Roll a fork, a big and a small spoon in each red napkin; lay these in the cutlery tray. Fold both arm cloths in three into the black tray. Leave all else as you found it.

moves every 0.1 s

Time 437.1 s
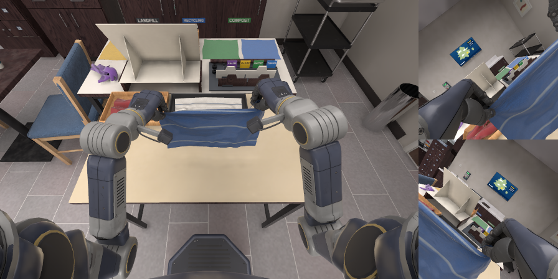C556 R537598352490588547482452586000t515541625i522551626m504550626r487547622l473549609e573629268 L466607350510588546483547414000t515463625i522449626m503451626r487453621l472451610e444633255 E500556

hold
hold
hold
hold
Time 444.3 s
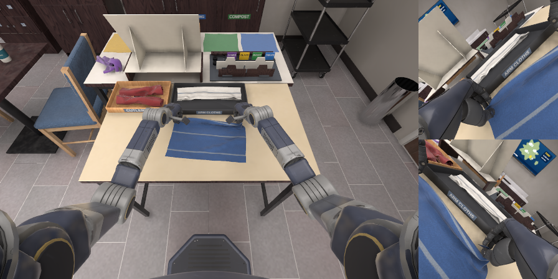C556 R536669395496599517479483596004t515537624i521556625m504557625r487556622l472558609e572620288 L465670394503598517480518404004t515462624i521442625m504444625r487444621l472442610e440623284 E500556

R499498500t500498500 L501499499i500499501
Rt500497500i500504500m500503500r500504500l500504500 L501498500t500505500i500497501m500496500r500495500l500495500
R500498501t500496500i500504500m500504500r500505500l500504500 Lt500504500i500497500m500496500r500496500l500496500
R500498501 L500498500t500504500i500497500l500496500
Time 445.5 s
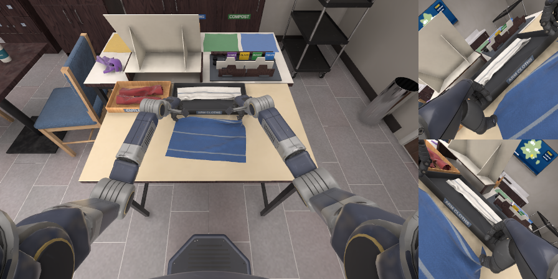C556 R535660397497599514479486597033t515523624i521571625m504571625r487572622l473573609e573617292 L466661395504599515480515403033t515477624i521429625m504429625r487428621l472427610e440622286 E500556

R498482491498502500500t500497500i500502500m500502500r500502500 L500482493497499501500r500498500
R498486483497503499500m500502500l500502500 L501486486497499501500t500502500m500499500
R497491473496504499500r500501500l500501500e503506490 L502491477496498501500
R496496465495505499500i500501500l500501500 L502494470496498501500i500499500m500499500r500499500l500499500
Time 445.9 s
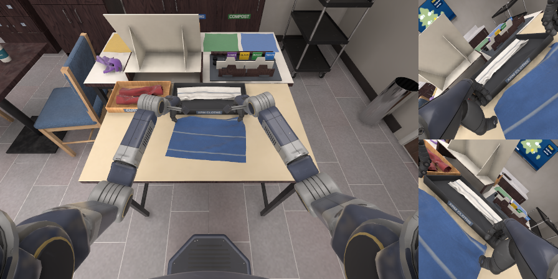C556 R534655388498600509484490598037t514521624i521572625m504573625r487573622l473575609e574619289 L466656388502600510482510402037t515479624i521428625m504428625r487427621l472425610e439623284 E500556

R497498461495506500500 L502497467495498501500
R497499461495506500500 L502498467495498501500
R497499463495506499500 L502498469495498501500
R497499466495505499500t500499500r500501500 L502499472495498500500
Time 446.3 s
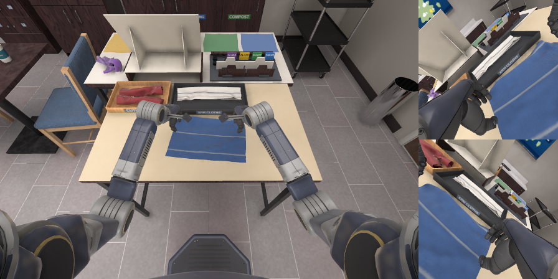C556 R533654372499600503493497600037t514521624i521573625m504573625r487573622l473576609e572625279 L467655374501600503485503401037t515479624i521427625m504427625r487426621l472424610e440627277 E500556

R498500474496504499500 L502499479496498500500
R499500483497503499500 L501499486
R499500491 L501499492499500501500
L500500497
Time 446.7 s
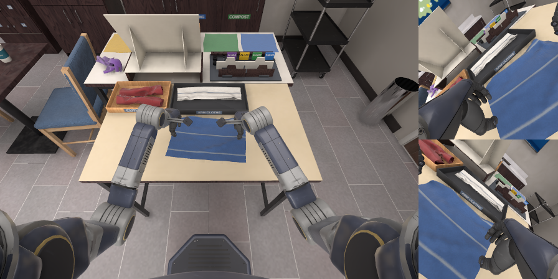C556 R533655366500600500496501600038t514520624i521573625m504573625r487574622l473576609e571627275 L467655369500600500486500401037t515479624i521427625m504427625r487426621l472424610e441629273 E500556

hold
hold
hold
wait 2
L501499498
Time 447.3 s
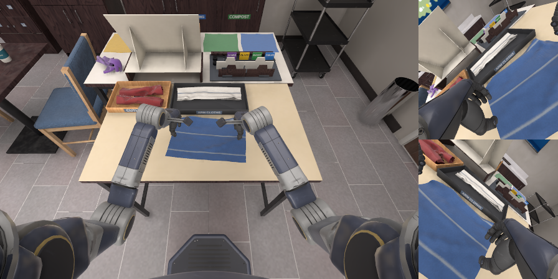C556 R532655366500600499496501600038t514520624i521573625m504573625r487574622l473576609e571627275 L467655369500600500486500401037t515479624i521427625m504427625r487426621l472424610e441629273 E500556

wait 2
R500499499
hold
R500501499 L500501499
R500504498 L500504500
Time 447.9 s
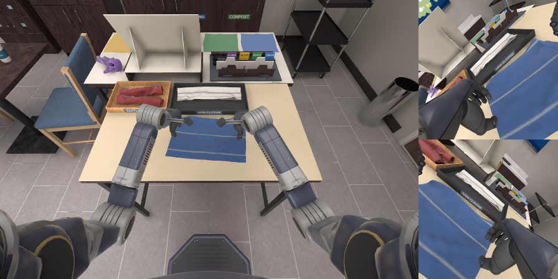C556 R532655366500600499496501600038t514520624i521573625m504573625r487574622l473576609e571627275 L468655369500600500486500401037t515479624i521427625m504427625r487426621l472424610e441629273 E500556

R499509497500501500500 L501510499
R498516497500502500500 L502516499499500500500
R497520497500502501500 L502520499
R498523496500502501500 L502522500
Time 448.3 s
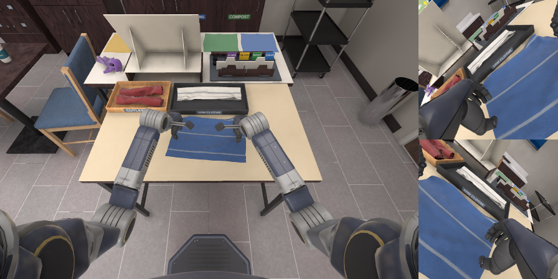C556 R532661365500600499498501600038t514520624i521573625m504573625r487574622l473576609e569628272 L468661369500600499486499401037t515479624i521427625m504427625r487426621l472424610e441629272 E500556

R499522496500502500500 L502522499500501500500
R498520497500502500500e500501497 L502520499
R499516498 L501517499
R500514499 L500514499
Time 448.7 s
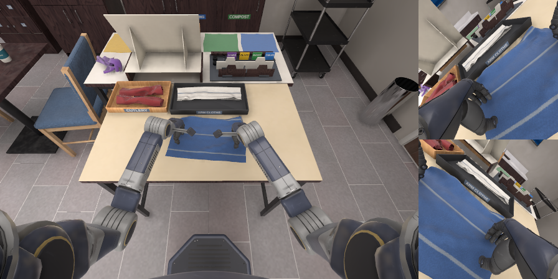C556 R531670364500600499501501600038t514520624i521573625m504573625r487574622l473576609e569629270 L469671369500600499485498401037t515479624i521427625m504427625r487426621l472424610e442630270 E500556

R500511499 L500510499
R500507499 L500507499
R500504499 L500503499
R500501499 L500501499
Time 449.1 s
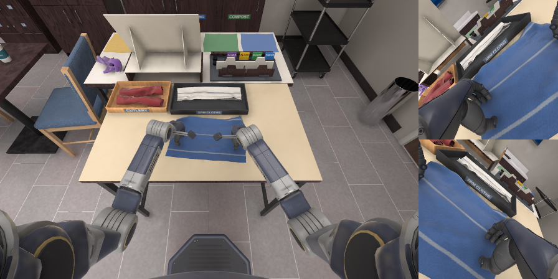C556 R531674364499600499501501600038t514520624i521573625m504573625r487574622l473576609e568630269 L469674369500600499485499401037t515479624i521427625m504427625r487426621l472424610e442630269 E500556

hold
hold
hold
R500501499 L499501499
R500502499 L499502499
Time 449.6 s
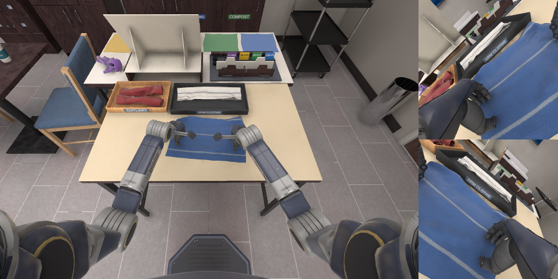C556 R531674364499600499501501600038t514520624i521573625m504573625r487574622l473576609e568630269 L469674369500600499485499401037t515479624i521427625m504427625r487426621l472424610e442630269 E500556

R500503499 L500504499
hold
R500504499t501500500 L500504498499500500500
Ri500501501m501501501 Li500499500
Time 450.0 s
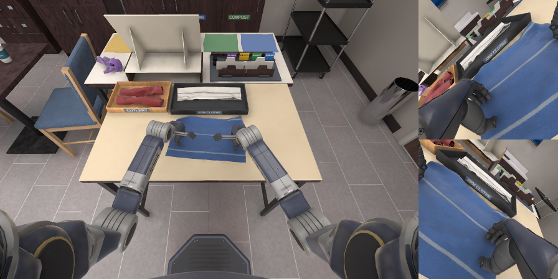C556 R531675365499600500501500600038t514520624i521573625m504573625r487574622l473576609e568630270 L469675370500600500485500401037t515479624i521427625m504427625r487426621l472424610e442630270 E500556

Rm501502501 Lm500499501
Li500498501
Lt501501501
Ri500502500 L500505498m500498501
Rm500502501
Rt500505500i500495500m500496500r500494500l500496500 Lt500494500i500505500m500504500r500505500l500503500
Ri500495500 Lm500505500
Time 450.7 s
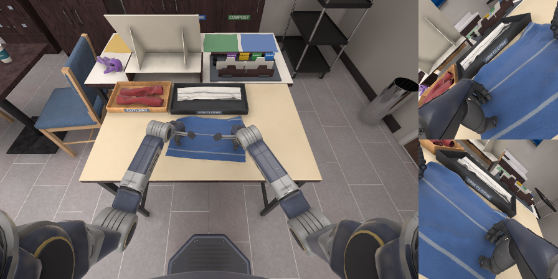C556 R531674365499600500501500600034t515522624i521571625m505571625r487571622l472574609e568630270 L469674370500600500485500401034t515478625i521429626m504429625r487429621l472426610e442630270 E500556

Ri500495500m499495500r500494500l500496500 L500505498t500494500i500506500m500505500r500505500l500504500
Rt500504500i500495500m499496500r500494500l500495500 Lt500494500i500506500m500505500r500505500l500504500
Rt500504500i500495500m500496500r500494500l500495500 Lt500494500i500506500m500505500r500505500l500504500
Rt500504500i500495500m500496500r500494500l500495500 Lt500494500i500506500m500505500r500505500l500505500
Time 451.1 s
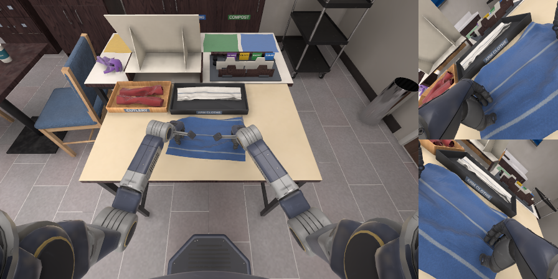C556 R531674365499600500501500600025t515525624i521565625m504566625r487563622l472568609e568630270 L469674370500600500485500401021t514471625i521436626m504436625r487435621l472431610e442630270 E500556

Rt500505500i500495500m500496500r500494500l500495500 L500504498t501494500i500506500m500505500r500505500l500505500
Rt500505500i500495500m500496500r500494500l500494500 Lt501494500i500506500m500505500r500505500l500506500
Rt500505500i500495500m500496500r500494500l500494500 L500505498t500494500i500506500m500505500r500505500l500506500
Rt500505500i500495500m500496500r500494499l500494500 Lt500493499i500506500m500505500r500505500l500506500
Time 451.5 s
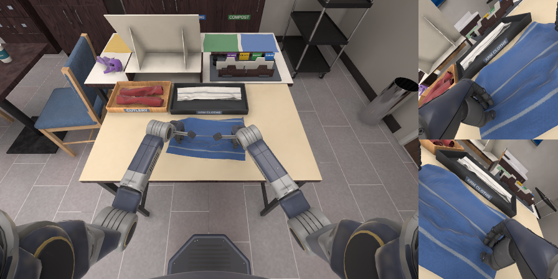C556 R531674365499600500501501600016t515529624i521560625m504561625r487557622l472561609e568630270 L469674370500600499485499401009t515466625i521443626m504441625r487441622l472437610e442630271 E500556

Rt500505500i500495500m500496500r500494499l500494500 Lt500493499i500506500m500505500r500505500l500506499
Rt500506500i500495500m500496500r500494500l500494500 Lt500494500i500506500m500505500r500505500l500506499
R501504498t500506500i500494500m500496500r500495500l500494500 Lt500495500i500507499m500505500r500505500l500506500
Rt500506500i500494500m500496501r500496500l501494500 Lt500492499m500506499r500505500l500505500
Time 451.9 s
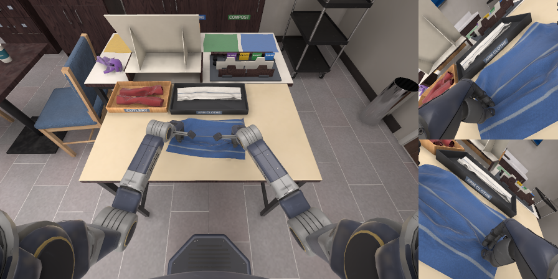C556 R531674365499600499501501600005t515535625i521553626m504555625r487549622l472553610e568630270 L469674370500600500485500401000t515462626i522448626m504446626r487448622l472446609e442630271 E500556

Rt500507500i500494499m500495501 Lt500497499m500506499r500505500l500505500
R500504498i500494498m500494500 Li499503499m500506500r500505500l501504500
Rt500503499i500496499m500493499 Lt500492497i499506498m500501499
Rt501509498i500495499m500498499 L500504497t501487496i499508497m501501498
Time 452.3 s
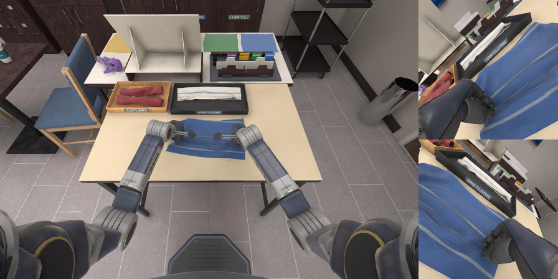C556 R531674365499600500501500600002t515534626i522551626m504551626r487547622l473550610e568630270 L469674370500600499485499401000t515462625i521449626m504450626r487453622l473450609e442630271 E500556

Rt501514496i499493498m501497498l500499500 Lt501483495i499509497m501502498l500501500
Rt501519495i499491497m501497498 L500505498
R500504498t502520494
Rt502519494 Li499510496
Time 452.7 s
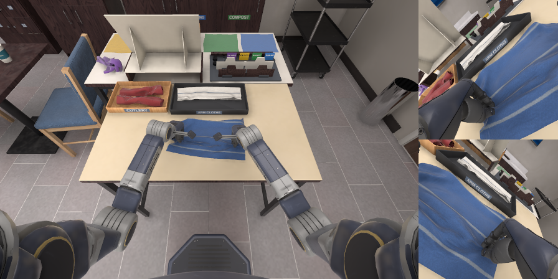C556 R531674365499600500501501600000t514537626i522550625m504552626r487547622l473549610e568630270 L469674370500600499485499401000t515461625i522448626m504449625r487453622l473451609e442630271 E500556

Ri498491497m500495498
hold
hold
L500504498499500500500
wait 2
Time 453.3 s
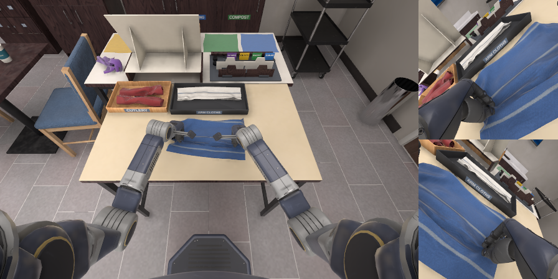C556 R531674365499600499501501600000t513537626i521550626m504551626r487547622l473549610e568630270 L469674370500600499485499401000t515460625i522448626m504449626r487453622l473451609e442630271 E500556

R501505498499500500500 L500505498
L500505498499500500500
R501504498498500499500
hold
R500504499
L500505498498500500500
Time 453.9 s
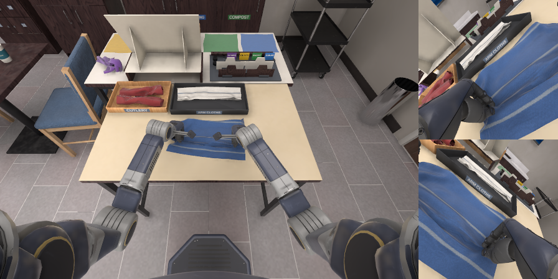C556 R531674365500600498501502600000t513537626i521550626m504551626r487547622l473549610e568629271 L469674370500600499485499401000t515460625i522448626m504449626r487453622l473451609e442630271 E500556

R500505499499500500500
hold
R500504498498500500500
L500505498498500501500
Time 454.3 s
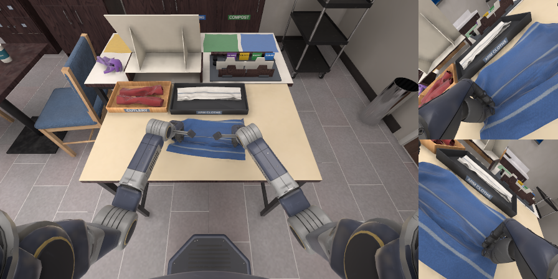C556 R531674365500600497501503600000t513537626i521550626m504551626r487547622l473549610e569629271 L469674370501600498486498401000t515460625i522448626m504449626r487453622l473451609e442630271 E500556

hold
R500505498
hold
hold
R500500499500500500500t503520493i500490496 L500500498500500500500t501483494i498512496m500504498
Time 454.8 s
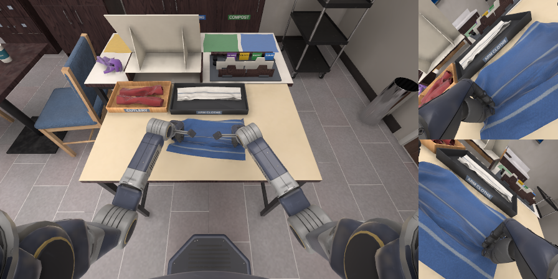C556 R531674365500600497501503600000t513537626i521550626m504551626r487547622l473549610e569629271 L469674370500600497486497401000t515460625i522448626m504449626r487453622l473451609e442629272 E500556

R501495499501500500500t503523491i499488495m500495497 L500496498t502480492i498513495m500505497
R501490499 L500490499501500500500t502479492
R500486499502501500500t503523492 L500485499502501500500
R500483499 L500484498503501500500
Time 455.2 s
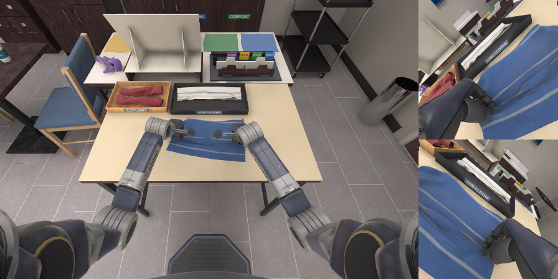C556 R531670365500600499501501600000t513538625i520551626m503552625r487547622l473549610e568629270 L469671369500600498485498401000t515459625i523448626m504449625r487453622l473451609e442630270 E500556

R500482500502500500500 L500482499503500500500
R501480504504499500500 L500480502503499500500
R502479506505499500500 L501478504504499499500
R502477508505499500500 L501477504505499499500
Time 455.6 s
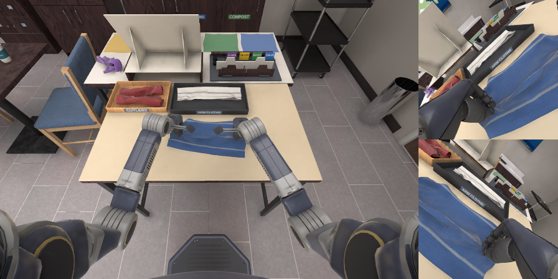C556 R531662367500600504500496600000t513538626i520552626m503552625r487547622l473549610e569629271 L469663371501600503486503401000t515459625i524448626m504449625r487453622l473451609e442630270 E500556

R502476508505499499500 L501476504506499499500
R501476508506498500500 L501476504506499499500
R501479507506498500500 L501479504505499499500
R501485505504499500500 L501485503504499500500
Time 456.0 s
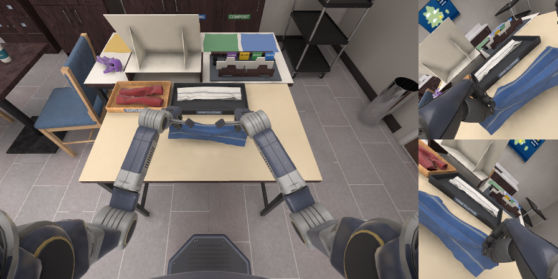C556 R532653370500599511498489599000t513538626i520552626m503552625r487547622l473549610e570628273 L469654373502599511487511401000t515459625i524448626m504449625r487453622l473451609e442629271 E500556

R500490503502500500500 L500490501
R500495501501500500500 L500495500501499500500
hold
hold
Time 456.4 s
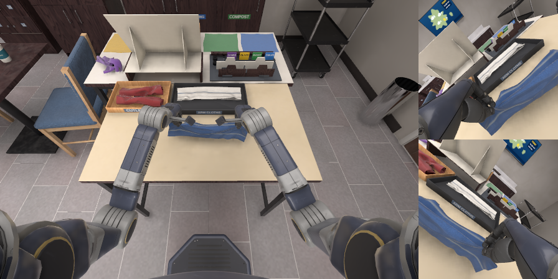C556 R532650372500599514498486599000t513538626i520552626m503552625r487547622l473549610e570628273 L470650374502599514489514402000t515459625i524448626m504449625r487453622l473451609e442629271 E500556

hold
hold
hold
R500500499
